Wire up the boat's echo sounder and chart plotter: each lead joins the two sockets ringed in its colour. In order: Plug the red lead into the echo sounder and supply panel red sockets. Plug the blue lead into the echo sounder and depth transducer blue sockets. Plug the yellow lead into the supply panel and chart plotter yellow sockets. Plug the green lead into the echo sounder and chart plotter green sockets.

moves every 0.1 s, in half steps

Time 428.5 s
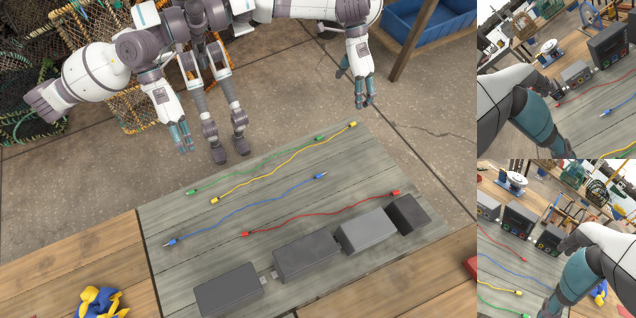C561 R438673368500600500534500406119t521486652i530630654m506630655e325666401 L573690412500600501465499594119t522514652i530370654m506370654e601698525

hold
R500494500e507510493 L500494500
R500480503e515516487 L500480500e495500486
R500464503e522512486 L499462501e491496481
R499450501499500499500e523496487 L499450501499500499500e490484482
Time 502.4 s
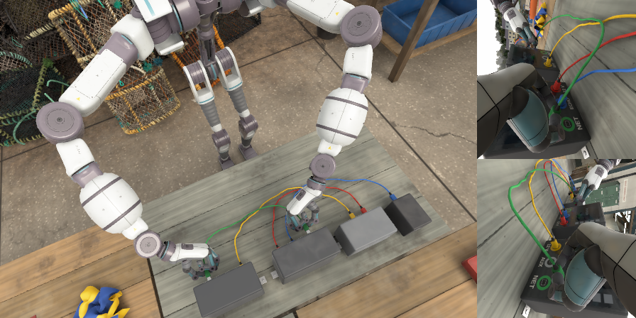C561 R443765277529574439592496539003t524542633i527574635m509556578e350660371 L534767317524575438592503539003t524458633i527426635m509444578e581660445

Rt500505498i501494497 L500498500499500501500t501495498i501505498
hold
Rt501505498
hold
hold
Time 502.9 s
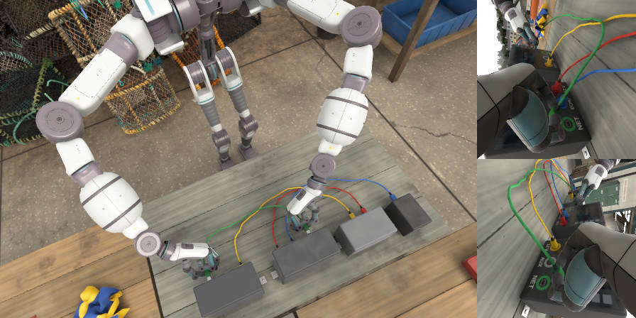C561 R443765277528574439592496539003t524542633i527574635m509556578e349660371 L534767317524574437592504539003t524459633i527426635m509444578e581661445

hold
L500500503
hold
L500500500
hold
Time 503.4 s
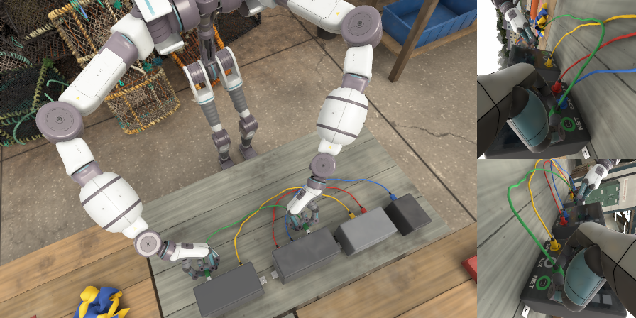C561 R443765278528574439592496539003t524541633i527574635m509556578e349660371 L534767317524574437592504539003t524459633i527426635m509444578e581661445

hold
R500512500 L500510500
R500524500501498499500 L500522500
R499540499503498497500 L501536499500500503500
R499542496504500496500 L503540494500500506500
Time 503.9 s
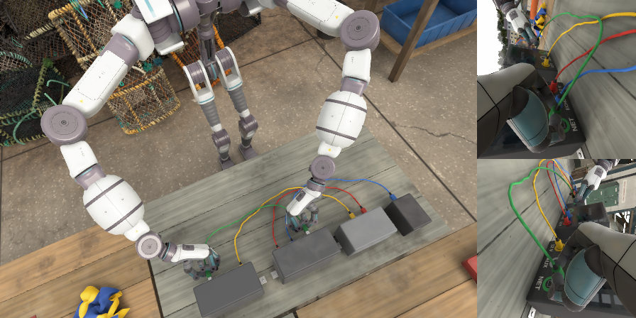C561 R443770277530574440592495539003t524541633i527574635m509556578e351663370 L534771317523575438592505539003t524459633i527426635m509444578e581664445

R500542494504500496500 L505540493500500506500
R502536493504500496500 L503534492500502506500
R503526492 L505522488
R505516490501500499500 L505516488500500503500
R503506489 L503506489
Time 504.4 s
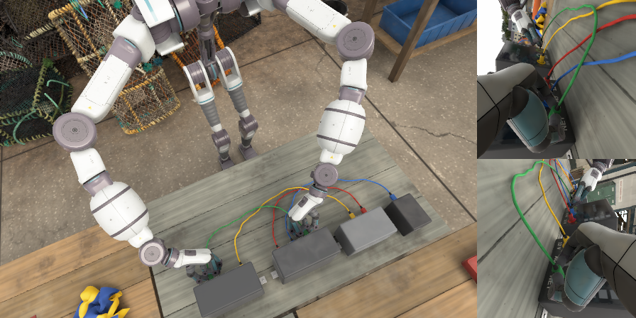C561 R444777275531575442592492539003t524541633i527574635m509556578e355670369 L535778314520576438592508539003t524459633i527426635m509444578e579673445

R502504490 L506502492
R505500490 L503500492
R505500490 L505500490
R505498490 L505502490
R503500492 L505500490
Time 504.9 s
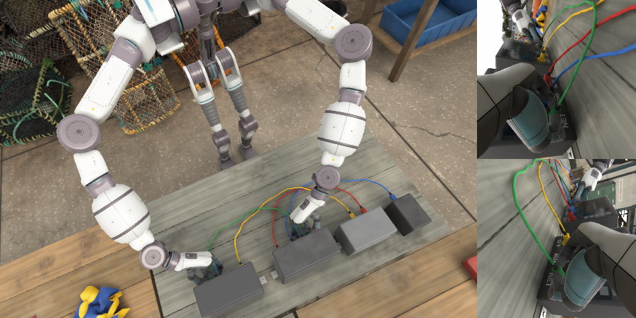C561 R445777273531576443592492539003t525541633i527574635m509556578e357671368 L536779312519576438592508539003t524459633i527426635m509444578e578674443

R503500494
Rt500506497i501493496m500500501 Lt501493497i501506497
R502500496t500508497i502492496 Lt501492496i501507496
Rt500509496i502490495 Lt501490496i501509496
Rt501513494i503487493 Lt501487494i502512494m500500501
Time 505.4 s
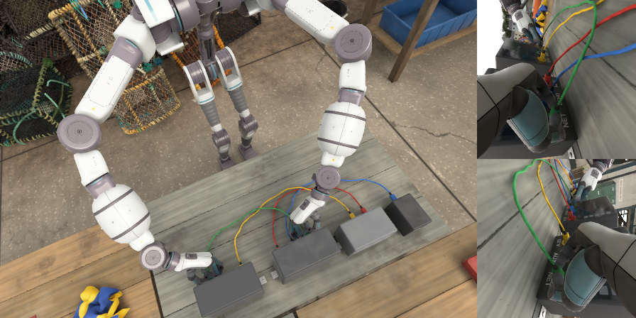C561 R445777273531575442592492539003t525541633i527573635m509556579e358671368 L536778312520576437592508539003t525459633i527426635m509444578e577674443

R502500496t502521490i504480488m500499501 L502502496t503479489i504519489
R503500494t503525487i505476485 L503502494t503475486i505523486
R503502492t503526486i505476484 L505502490t503474485i505524485
R505502488m500501499 L506502489
R506502486 L506504486
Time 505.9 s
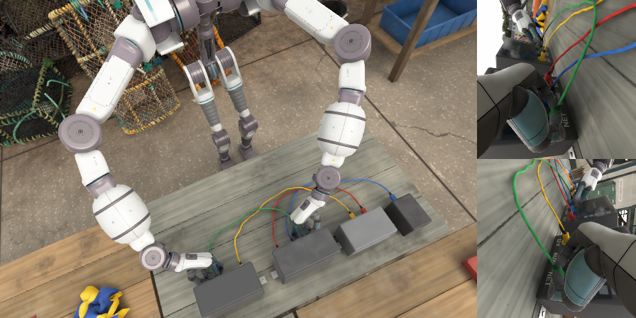C561 R445777272531575442592492539002t525542633i527573635m509556579e359672368 L536778311520575437592509539003t525458633i527427635m509444579e577674443

R506502486 L508504485m500500499
R506504486 L506506486
R505504485 L508504485
R505504485
L506506486
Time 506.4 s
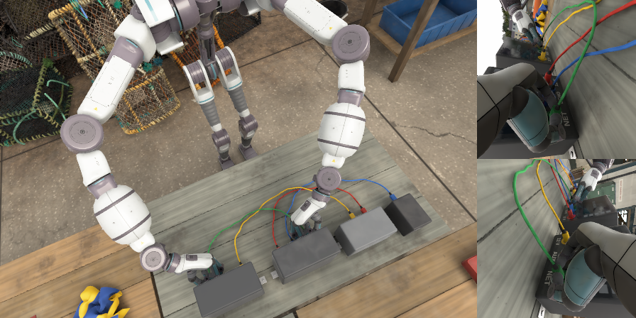C561 R445777272532575442592492539003t525542633i527573635m509556579e360672367 L537778310519575437592509539003t525458633i528427635m509444578e576675442

R503504489 L505504490
R502502493 L503504494
hold
hold
R502502496t502520490i504480489 L502504496t502480490i503519490
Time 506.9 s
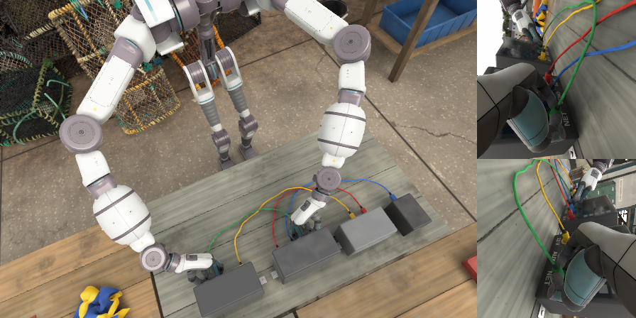C561 R445777272531575442592492539003t525542633i527573635m509556579e359672367 L537778311520575437592508539003t525458633i528427635m509444578e576674442

R500502500t500507497i501493497 L501504499t501493497i501507497
Rt500499500i500501500 Lt500501500i501500500
Li500499500
Rt500498500i500501500 Lt500501500
R500502500i500501500 L501502501t500501500i499499500
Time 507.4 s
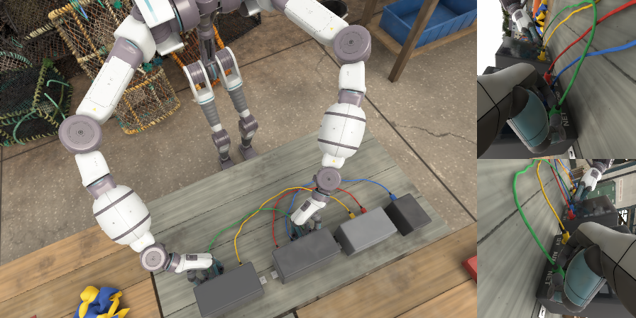C561 R445777272531575442592492539005t525540633i527575636m509556579e359672367 L537779311520575437592508539005t525460633i527425635m509444578e577674442

R497504511499500501500t500497500i499502500 L495504512500500497500t500503500i500497500
R492506524496500504500i500503500 L489508524499500493500t500503500
R490504531494500505500 L486508529500500492500i500498499
R490502528494500505500t500499500m500499505 L487506528499500493500t499500500m500501506
R495502518t500501500m500500507 L492502518i499499500m500501507
